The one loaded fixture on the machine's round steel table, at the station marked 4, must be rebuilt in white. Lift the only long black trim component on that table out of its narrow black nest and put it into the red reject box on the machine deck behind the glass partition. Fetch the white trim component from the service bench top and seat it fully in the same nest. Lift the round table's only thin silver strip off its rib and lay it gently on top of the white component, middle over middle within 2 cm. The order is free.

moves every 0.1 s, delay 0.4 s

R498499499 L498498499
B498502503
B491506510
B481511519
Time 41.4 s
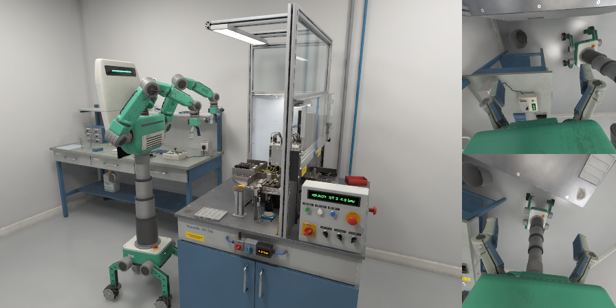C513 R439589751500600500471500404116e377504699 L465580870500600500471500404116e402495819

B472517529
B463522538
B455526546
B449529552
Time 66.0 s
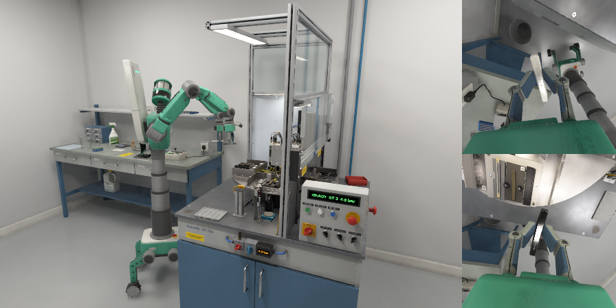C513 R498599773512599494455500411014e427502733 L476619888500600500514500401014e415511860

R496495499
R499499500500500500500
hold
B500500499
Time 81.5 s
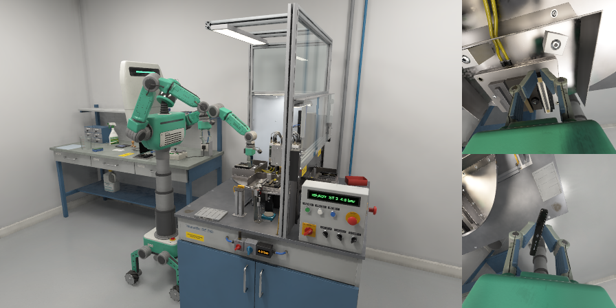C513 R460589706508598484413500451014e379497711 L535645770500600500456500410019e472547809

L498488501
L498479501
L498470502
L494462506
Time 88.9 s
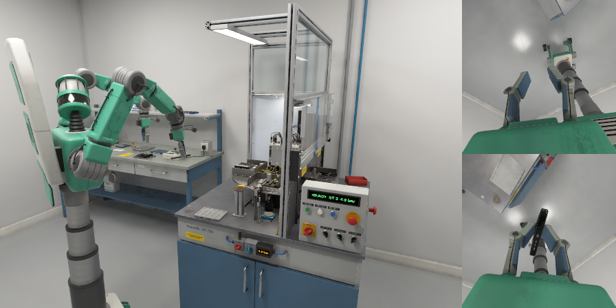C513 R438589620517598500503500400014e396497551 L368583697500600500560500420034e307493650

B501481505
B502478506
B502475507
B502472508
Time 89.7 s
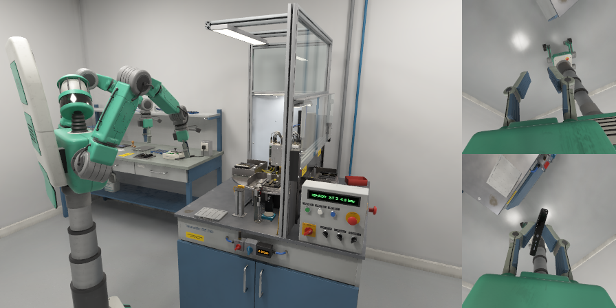C513 R445589614518598500506499400014e407497542 L374583689500600500562500421034e315493638

B504455512
B504452513
B504450514
B504447515
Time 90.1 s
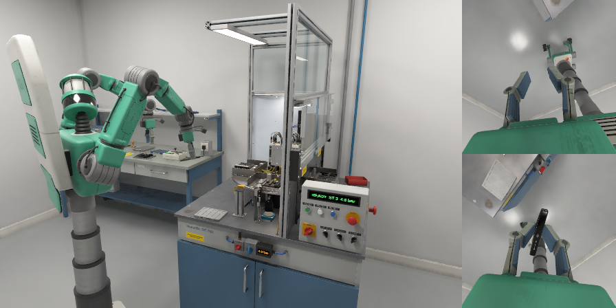C513 R452589608518598501508499400014e415497536 L379583681500600500563500423034e321493630

B505444515
B505441515
B505439516
B506437517
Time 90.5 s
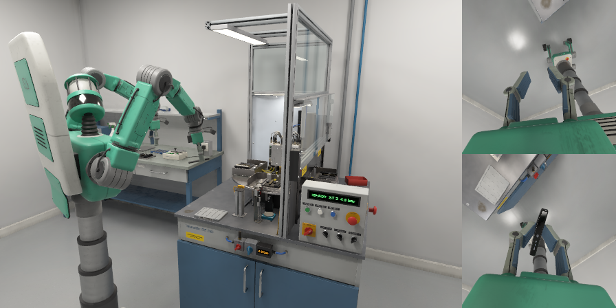C513 R467589597518598502513499401014e435497522 L390583667500600500567500426034e336493612

B506435518
B506433518
B506431519
B506429520
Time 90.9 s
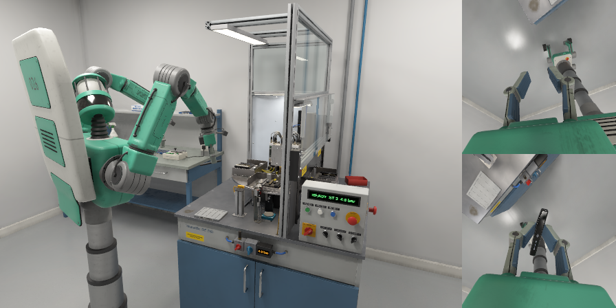C513 R482589586517598502517499401014e454497510 L403583653500600500570500429034e351493595

B506427520
B506426520
B507425520
B507423521
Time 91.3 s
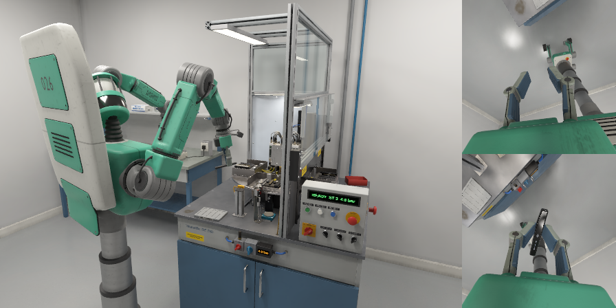C513 R501589575517598503522499403014e477497497 L418583637500600500574500433034e370493576

B507422521
B507422521
B507421521
B507420522
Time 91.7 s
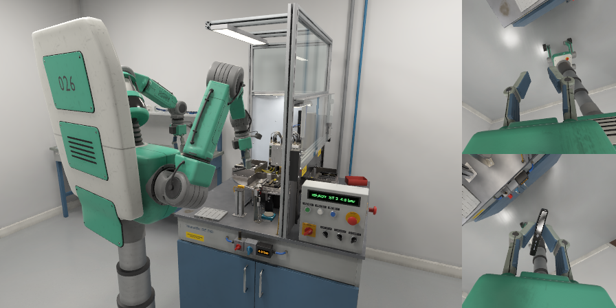C513 R522589563517598504528499404014e504497483 L436583620500600500578500437034e392493556

B507420522
B508420522
B508419522
B507420522
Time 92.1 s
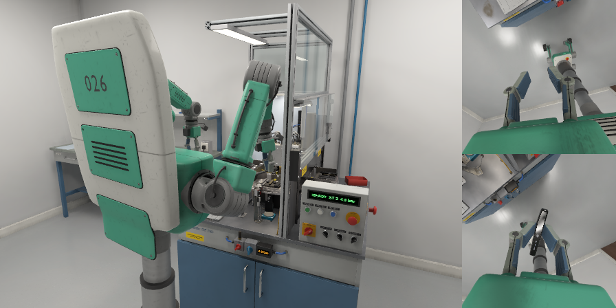C513 R545589552517598505534499406014e532497471 L456583604500600500581500442034e415493537

B507421521
B507421521
B507421521
B507422521
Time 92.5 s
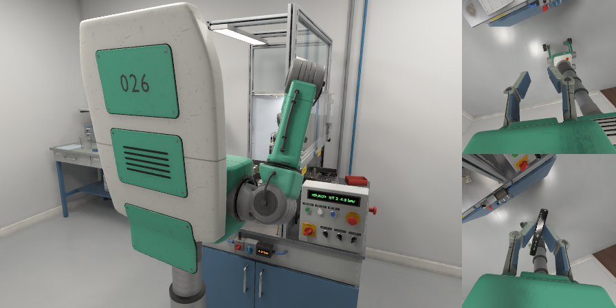C513 R567589544516598506539499408014e554497464 L474583590500600500584500447034e435493524

B507423521
B507424521
B507425520
B507427520
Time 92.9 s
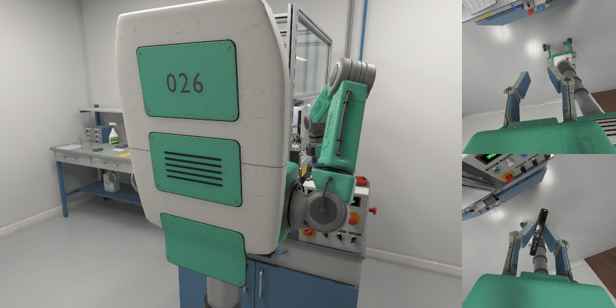C513 R594589534516598507545499411014e590497453 L499583575500600500588500452034e467493504

B506428520
B506430519
B506432518
B506434518
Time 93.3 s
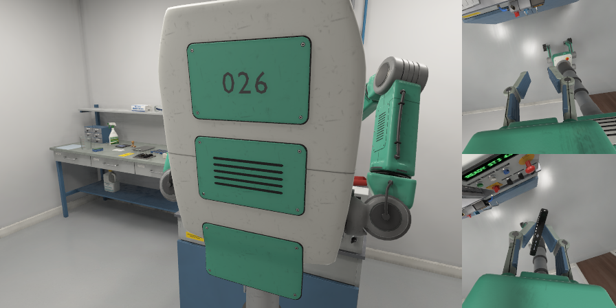C513 R616589529515598508550499413014e612497448 L518583564500600500590500457034e486493493

B505436518
B505438517
B505440516
B505442515
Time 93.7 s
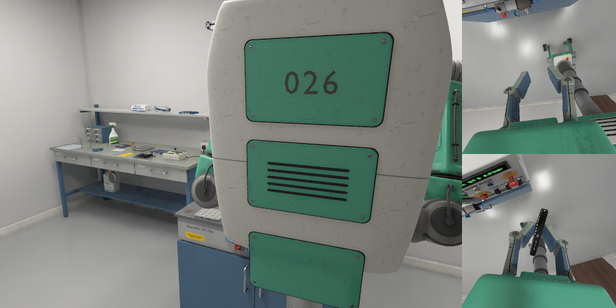C513 R641589524515598509555500417014e645497442 L542583553500600500593500463034e517493479

B505445515
B504449514
B504451513
B504454512
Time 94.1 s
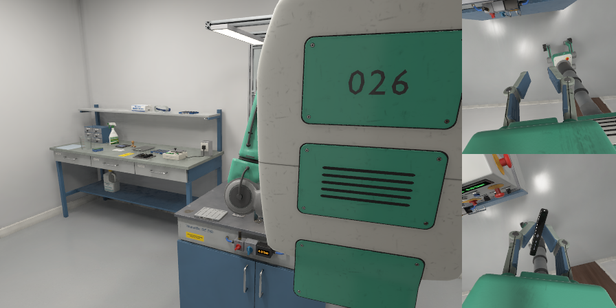C513 R661589521514598510559500419014e669497440 L560583545500600500595500467034e539493470

B504457512
B503461511
B503463510
B503466509
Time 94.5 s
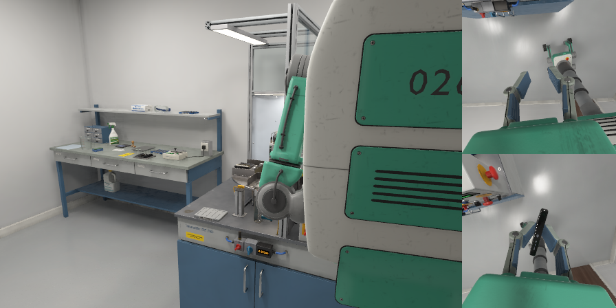C513 R678589519514598511562500422014e688497439 L576583539500600500596500471034e557493464

B502469508
B502473507
B502477507
B502480506
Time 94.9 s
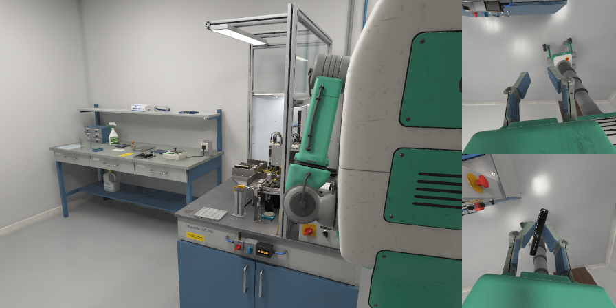C513 R690589518514598511565500424014e703497438 L588583535500600500597500474034e571493460

B501484505
B501487503
B500491502
B500494501
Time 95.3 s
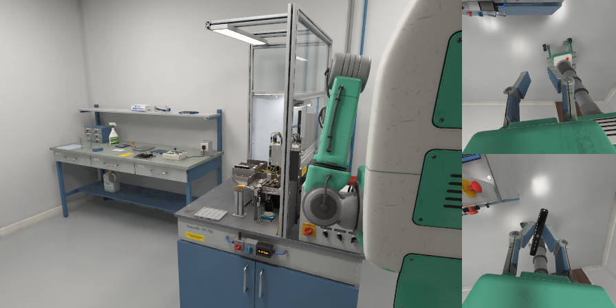C513 R699589518513598511566500425014e712497438 L597583533500600500597500476034e580493457

hold
B502498501
B503496503
B506493504
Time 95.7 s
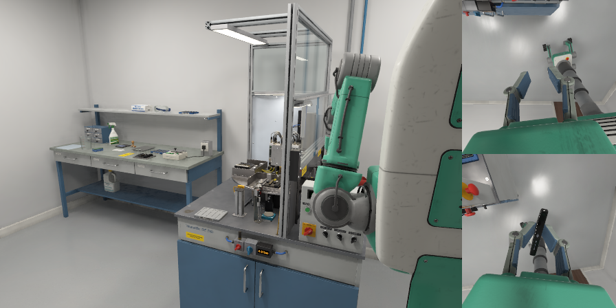C513 R702589518513598511567500426014e715497438 L600583532500600500597500477034e583493456

B508489506
B510486507
B512483509
B515480510
